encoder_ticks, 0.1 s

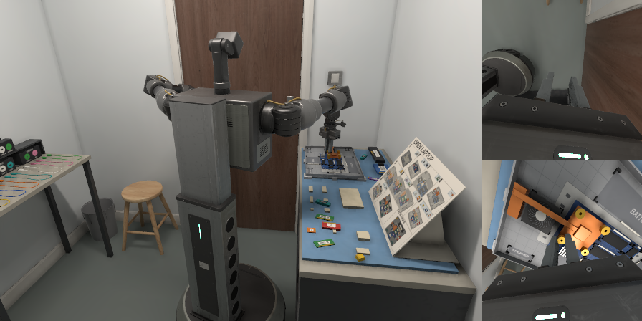R joints 93 20 -111 55 -75 14 152, 653 -284 863, 0 0 -100, -44 -90 0, 14. L joints 108 61 -126 91 -70 9 -148, 489 518 879, 1 -1 -100, 100 6 1, 31. Torso joints 703. Base. Camera -951 -655 1509, 79 46 -40, 49 -87 -4
3109,2280,782,2677,1194,2205,3779,14,3282,2744,618,3088,1254,2145,369,31,703,0,0,2048

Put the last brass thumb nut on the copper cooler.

3107,2282,786,2676,1191,2205,3817,10,3285,2744,619,3089,1251,2146,370,31,703,0,0,2048
